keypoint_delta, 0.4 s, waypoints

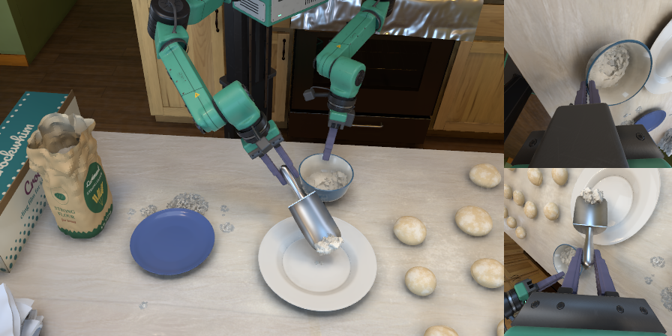R 85 801 817, 52 85 -7, -84 49 -24, 21. L 200 892 991, -15 97 -20, -16 -23 -96, 4. Camera 966, 0 69 72, 100 0 0

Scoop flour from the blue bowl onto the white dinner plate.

R503488482498498509534481530 L500500500500501504499499495
